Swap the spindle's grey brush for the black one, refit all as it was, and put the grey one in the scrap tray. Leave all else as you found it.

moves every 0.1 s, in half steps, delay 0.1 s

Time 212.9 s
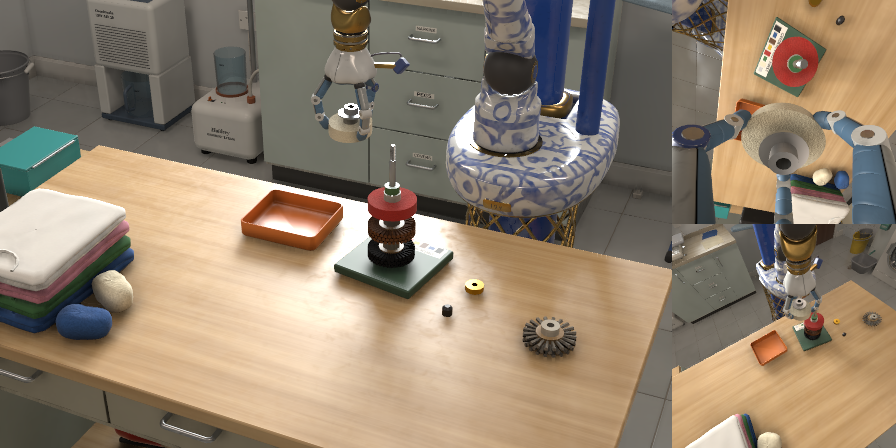C530 R503695676499600500439500420076t500451647i539522646m462521646e568626725

R527480474i493495499m507496499
R513490488
Rt500506499i494495499m506497499
hold
Rt500505499m505497499
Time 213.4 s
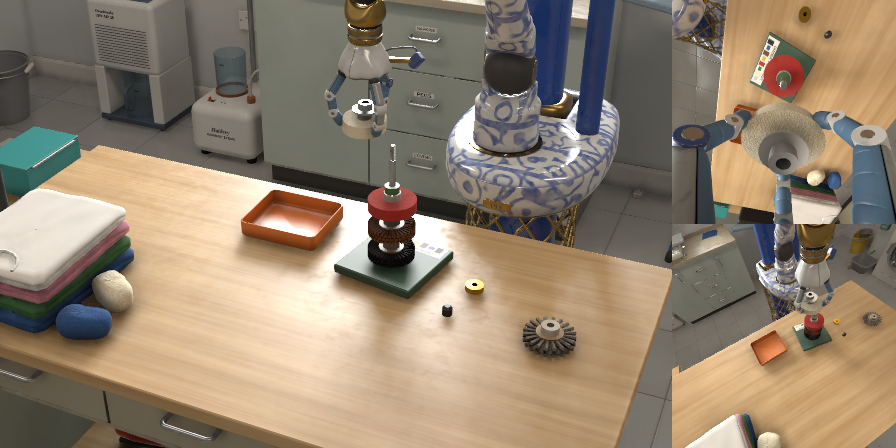C530 R509691670500600500439500420075t500451646i539522646m462521646e570626724

R503500500t500504500i495496499
R516504499500500497500m504497500
R531506498t500505500
R544510497500500494500t500507499i493495499m506496499
R551514495500500494500i492494499m507496499
R541520497500500494500
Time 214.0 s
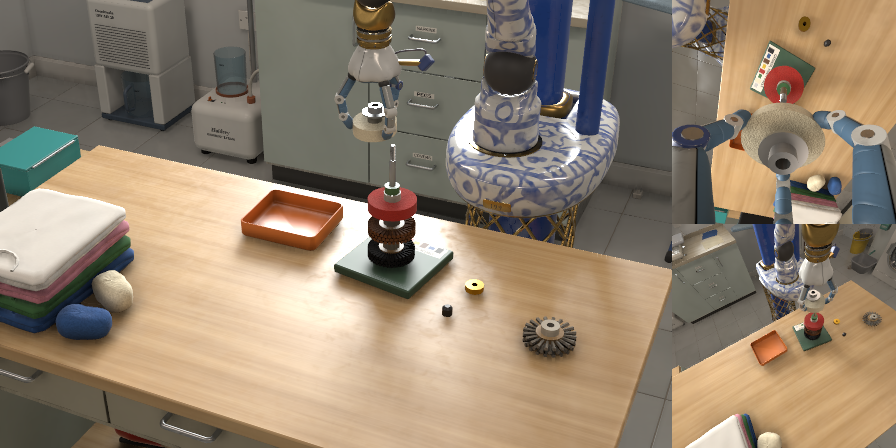C530 R515692669502600500439501420076t500451646i539521646m462521646e572624726

R526524498t500506500i493495499
R513526499500500497500t500504500i494496499m505497499
R504522499i495496499m504498499
R500512500
Rt500506499i494495499m506497499
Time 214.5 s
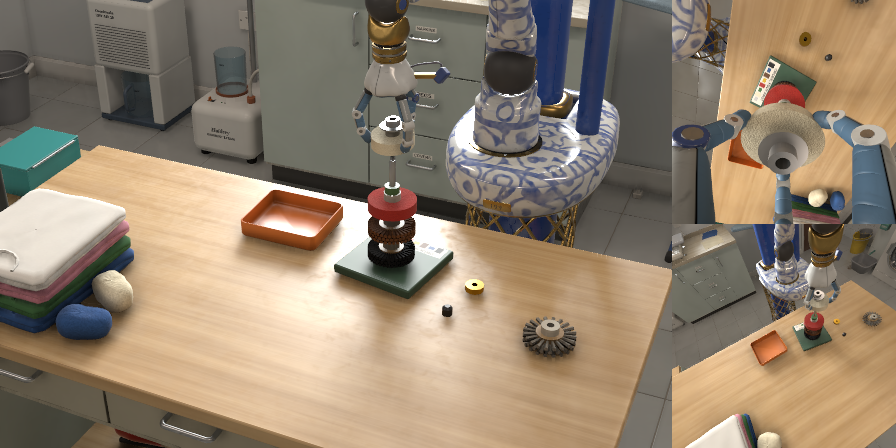C530 R522699668505600500440503420076t500451647i539521646m462521646e574624727

Ri492494499m507496499
Rt500507500
R500500500t500506500i493495499m506496499
R500514500
R500530500t500505499i494496499m505497499
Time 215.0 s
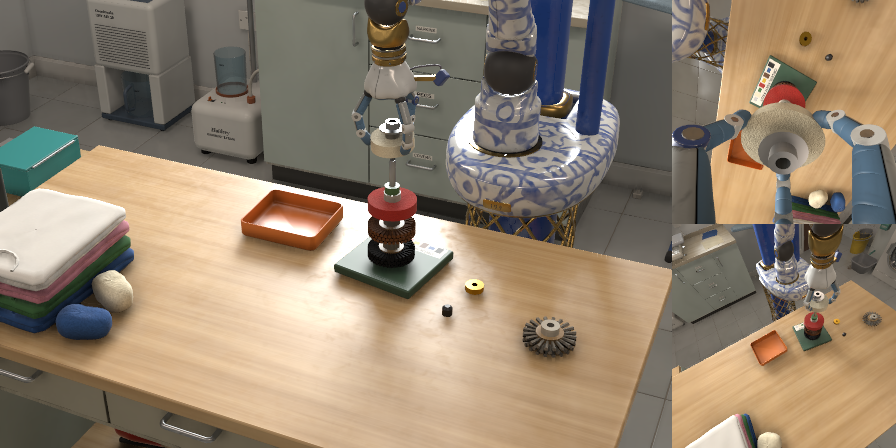C530 R522700668505600500440503420076t500451647i539521647m462521646e574624727

R499536501
R499534501
R500528500500500503500
R500528500t500507499i492495498m505496499
R501540499501500504500m507495499
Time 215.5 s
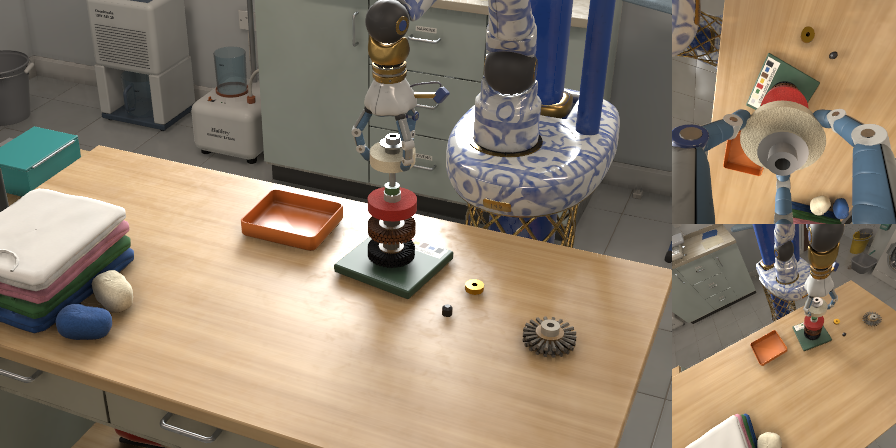C530 R522707669505600500439503421077t500450646i540521646m462521646e573624725

R503544500503500506500t500506500i493496499m506496499
R501540501t500502500i497499500m502499500
R500532500t500499500i500500501m501500500
R500516500i501500500m501500500
R500504500t500499500i501500500m500500499
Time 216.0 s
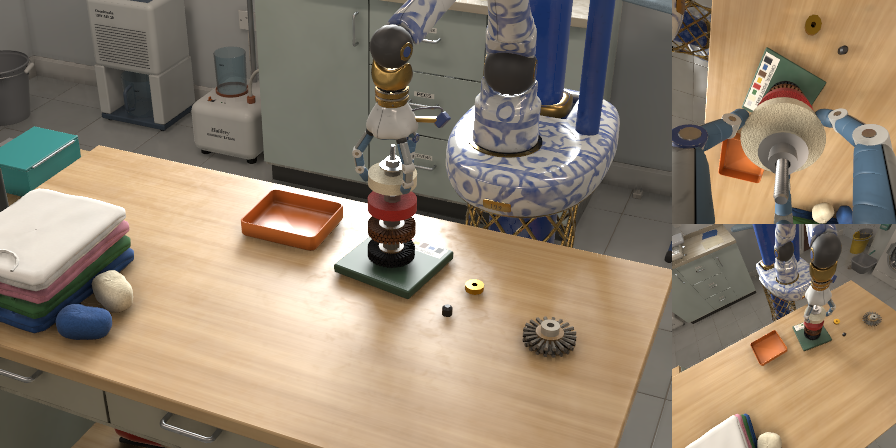C530 R522719668502600501439502421083t500448646i543522647m459523647e573626722

Rt500498500m499500500
Rt500495500i505503500m495503500
Rt500489500i510508499m489507500
Rt500490500i512509499m487509500
Rt500495500i507506500m492506500
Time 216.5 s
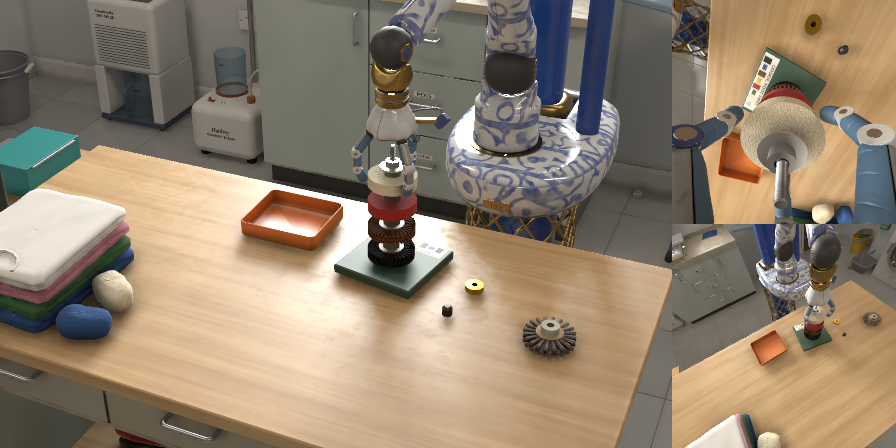C530 R522719668502600501439502421101t500439646i550527647m450528647e573626722

Rm497502500
R500498500t500501500i500501500
R500484500
R500464500
R500438500
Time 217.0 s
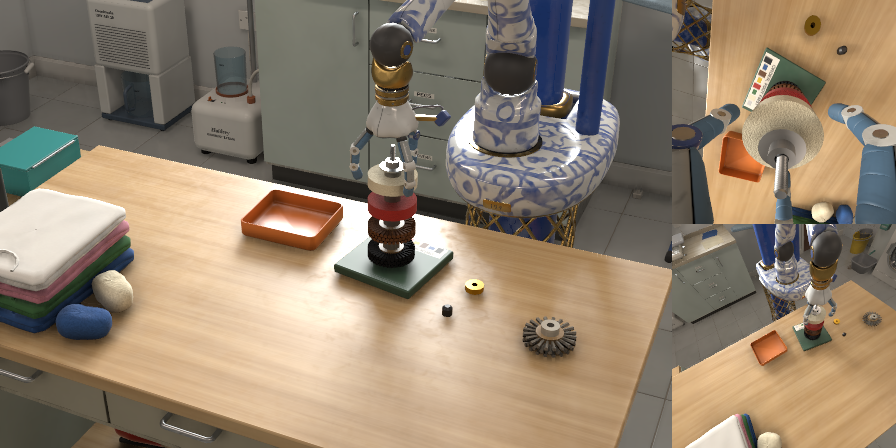C530 R522716668502600501439502421110t500437646i555531647m445531647e573626723

R500416500
R507406496
R519408490t500502500i498499500m501499500
R547438477t500507500i493496500m506497500
R576476461t500512500i489494500m510494500
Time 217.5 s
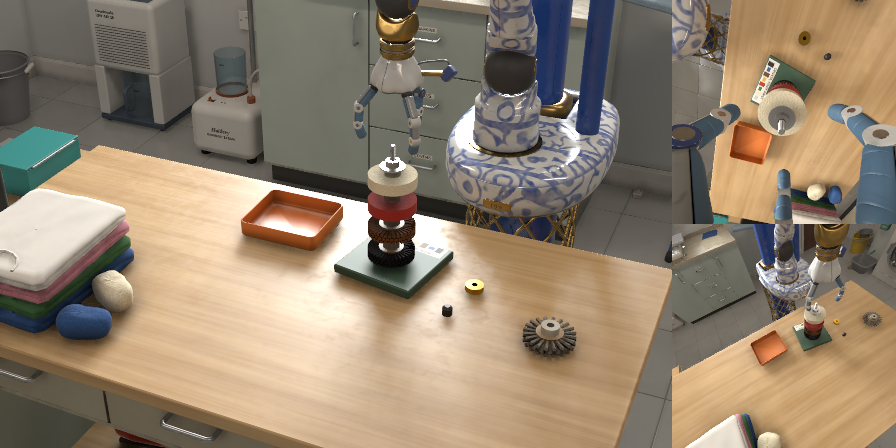C530 R523696667502600501439502421110t500438646i554531646m445531647e575623728

R593496452i489494500m510494500
R597500451500500500500t500506500i489494500m510494500
R594510454t500503500i490494500m511494500
R590524455499498501500t500504500i490494500m511494500
R573550463t500507500i491495500m510494500
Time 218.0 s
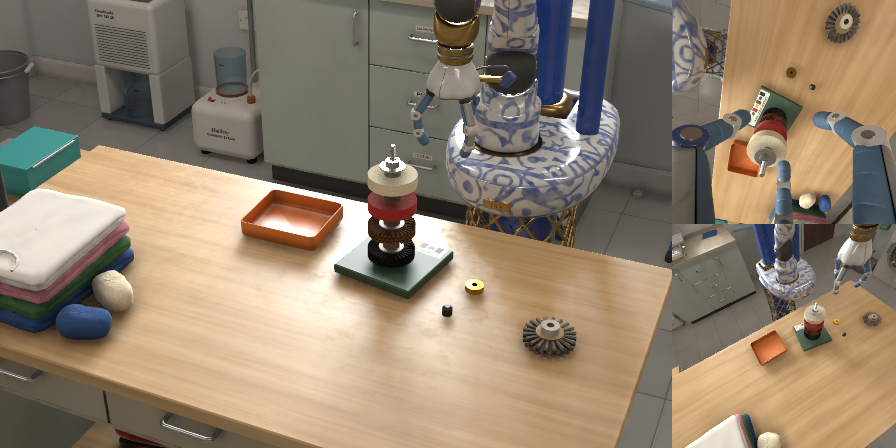C530 R549694654501600501439502421076t500450646i537522647m461522647e581623727

R554576473t500511500i496497500m505498500
R533594485t500512500i497498500m504498500e513510473
R511602495t500503500i495497499m505497499
R503604500t500501500i499500500m501499500
R499606501t500501500i499500500m501499500
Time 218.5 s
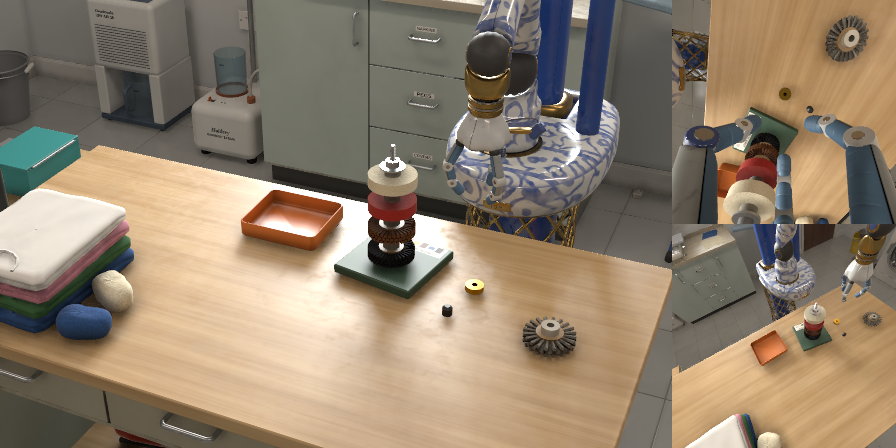C530 R560715649500600501440501420056t500463647i530517646m470518647e584625720

R499606501t500506499i496498499m504498499
R500604503t500503500i501500500m499501500
R500600503499500501500
R500594500
R500574500
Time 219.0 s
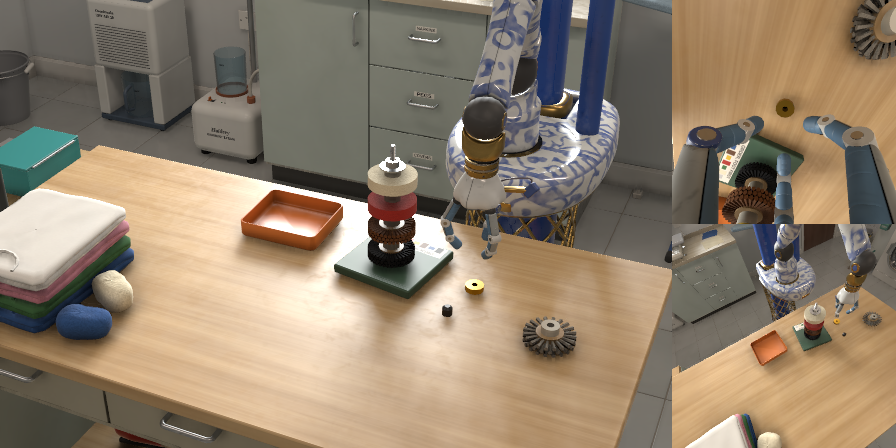C530 R559746649500600501440501420053t500465646i529517646m470517646e583632708

R501550501497500500500
R500524503
R499508501
hold
hold
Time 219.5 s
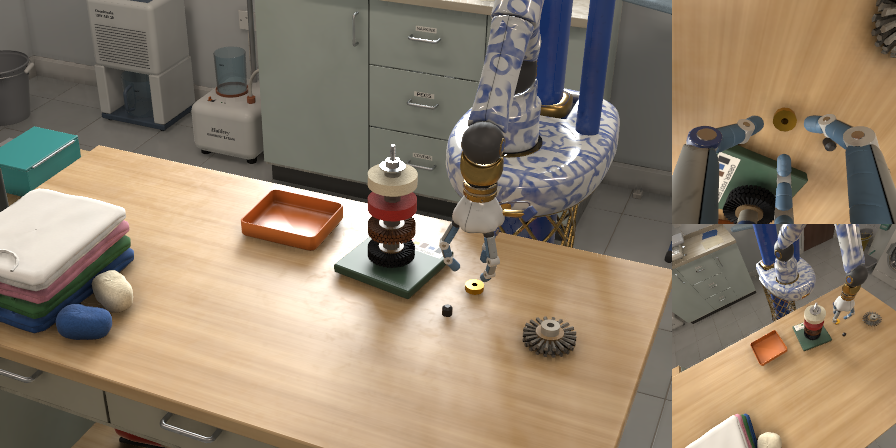C530 R559756649500600500440500420054t500465646i530517646m470518646e582636702

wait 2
R501518499
R502536496t500506498i493496498m508495498
R500542497t500502500i499499500m502499500
R500538500t500504499i495497499m505497499
R501526501t500510498i487493496m512493496
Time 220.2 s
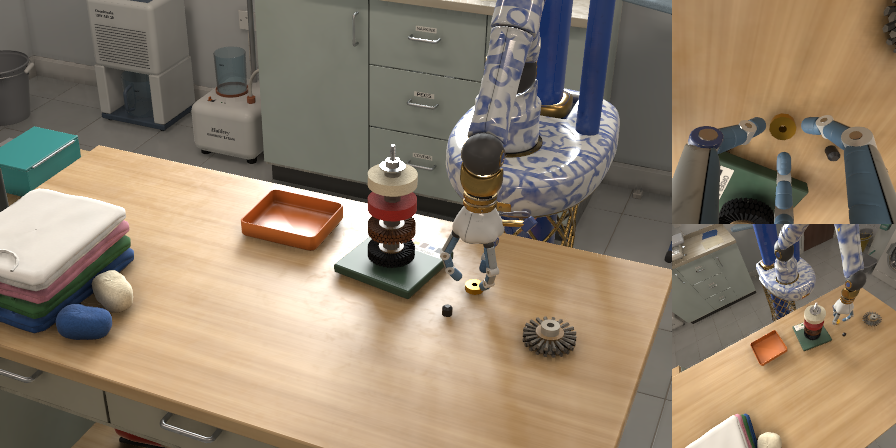C530 R560762648500600500440500420046t500469646i527515645m474515646e581639699

R500512500t500503501i498499501m503498501
Rt500505502i497498502m504498502
Rt500499501i500500501m500500501
R500500500t500511496i486492494m513492494
Rt500518491i477487487m522487487
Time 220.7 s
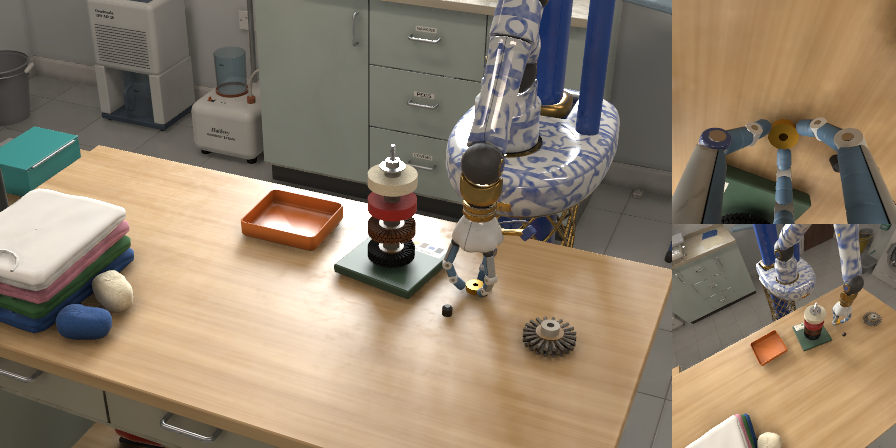C530 R560766648500600500440500420034t500474647i522512646m479512646e581641697

Rt500518492
Rt500513495i484491492m516492492
hold
hold
R500480500
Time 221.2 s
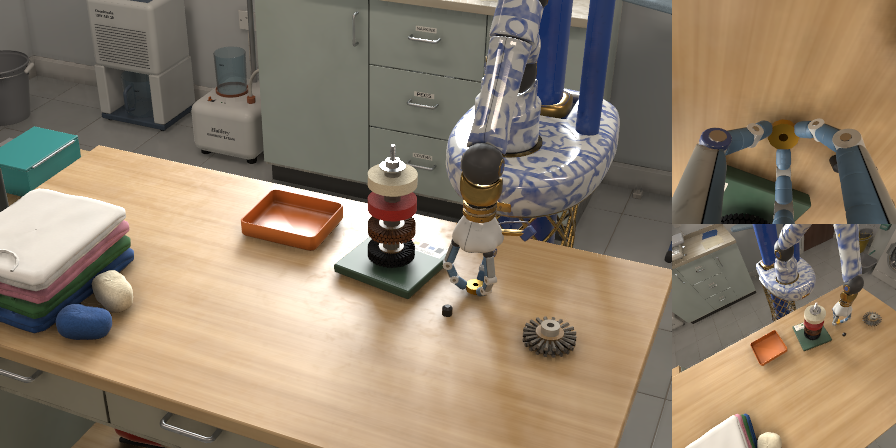C530 R560766648500600500440500420029t500476646i519511645m481510645e581641697

R499458501
R497434503
R493414504500498500500t500514494i483490491m517491492
R486404505500480500500t500516493i480488489m519490490
R479402509500458500500t500518492i478487487m522489488
